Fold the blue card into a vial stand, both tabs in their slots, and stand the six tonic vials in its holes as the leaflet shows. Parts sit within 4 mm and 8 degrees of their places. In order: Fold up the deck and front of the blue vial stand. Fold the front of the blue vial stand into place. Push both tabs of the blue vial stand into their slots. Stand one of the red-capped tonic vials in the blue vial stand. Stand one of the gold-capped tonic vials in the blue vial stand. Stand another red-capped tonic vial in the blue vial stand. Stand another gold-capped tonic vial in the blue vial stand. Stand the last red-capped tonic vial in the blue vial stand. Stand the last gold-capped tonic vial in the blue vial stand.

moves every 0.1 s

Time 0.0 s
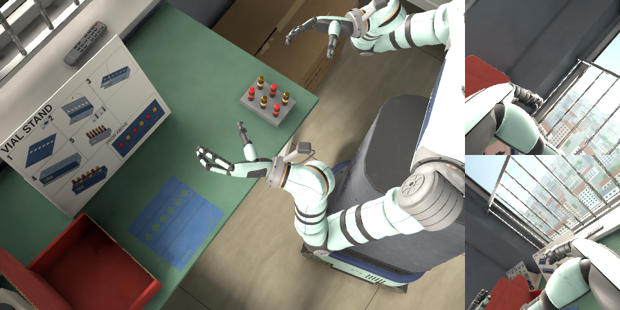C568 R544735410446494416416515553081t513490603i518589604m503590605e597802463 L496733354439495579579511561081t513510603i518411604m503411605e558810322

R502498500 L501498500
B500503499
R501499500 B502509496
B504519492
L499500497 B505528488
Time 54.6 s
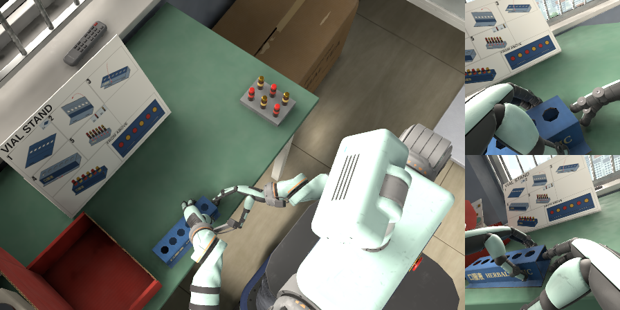C568 R500837346434537435429497570081t513489603i517589604m495581606e618822368 L482839346522590537576508436051t514494605i518430605m503430605e488812240

R518485521501500498500m505508499
R519483530504500496500m506508499
R518483537506501494500m505505499e513483540
R515484541507501493500m504503499
R512486541506500494500
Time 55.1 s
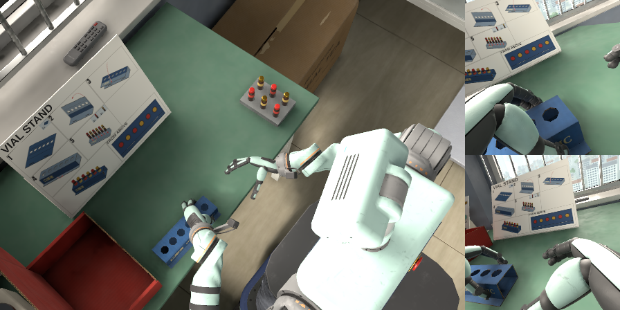C568 R509829365438550439429497571081t513489603i517589604m502589605e625814387 L482839346522590537576508436051t514494605i518429606m503430605e488812240

R509489533504500495500
R506492522503501496500
R503496510
hold
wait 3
L501499499t499497500i500502500m500501500
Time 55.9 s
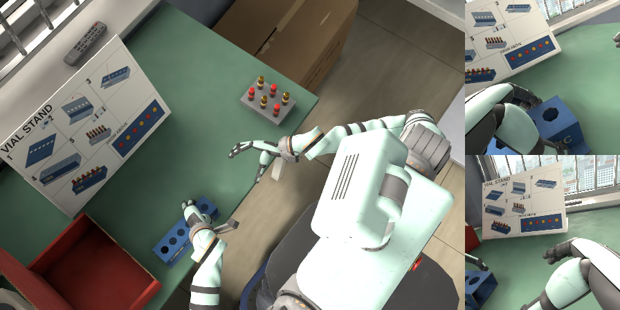C568 R511827374440554442430498571081t513489603i517589604m503590605e626808396 L482839346522590537576508436051t514493605i518429605m503429605e488812240

L502497499t500499500i500501500m500501500
L502492499t500501500i500499500m500499500
L501485499t500502500i500498500m500498500
L500475500t500502500i500497500m500497500
L498468502t500503500i500497500m500497500
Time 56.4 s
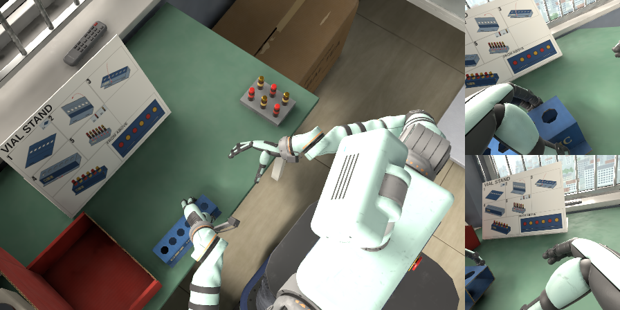C568 R511827374440554442430498571081t513489603i517589604m503590605e626808396 L482832346522590537576508436056t514495605i518427606m503427605e486811241

L487466509499499498500t500507500i500492500m500492500
L474468518498499496500t499512499i500490500m500487500e471485527
L466472525498499496500t499512498i500489499m500486500e469481531
L462476529499499496500i500492499e473480532
L461479530499499497500i500494499
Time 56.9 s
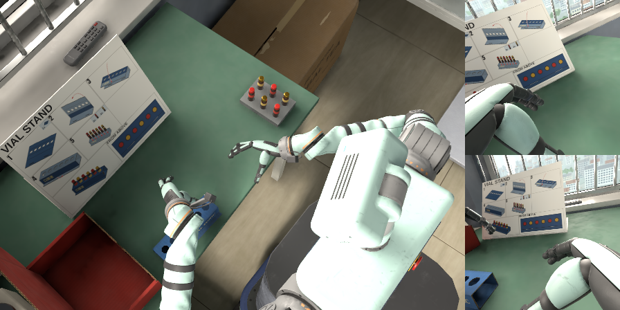C568 R511827374440554442430498571081t513489603i517589604m503590605e626808396 L468817356527590535578502437081t513509603i518414605m503412605e472803255

R501498499 L461480530499500497500t500502500
L460481529500500497500
L461482527500500497500
L467485522499500498500
L476489516500500499500
